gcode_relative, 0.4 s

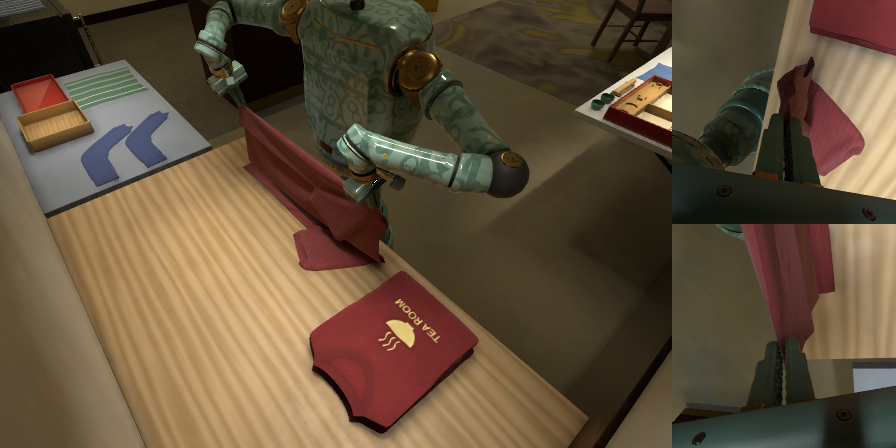R 247 -326 267, -29 0 -96, 96 -1 -29, 5. L 240 304 268, -30 0 -95, 95 0 -30, 4. Base. Camera 771 785 949, -44 -52 -73, -77 64 0

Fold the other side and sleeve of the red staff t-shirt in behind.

T1 G91 G1 X-17.3 Y-0.8 Z-1.0 A-0.1 B3.8 C0.0 S7.1
T2 G91 G1 X-16.3 Y-0.3 Z0.8 A0.4 B3.8 C0.1 S5.7
